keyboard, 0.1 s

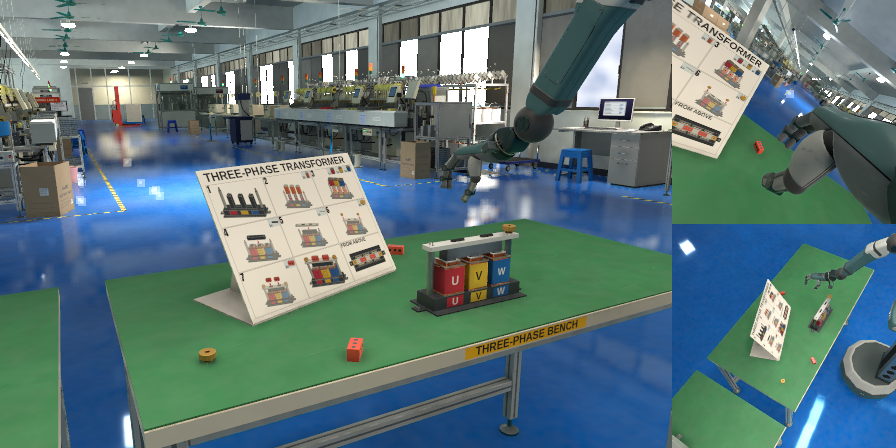R 273 209 1228, -28 94 22, -43 -33 84, 52, tips 15 13 124, 24 80 125, 6 80 126. Base. Camera 416, 0 23 97, 100 1 0

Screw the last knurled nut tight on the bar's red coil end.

B 6 0 3.0
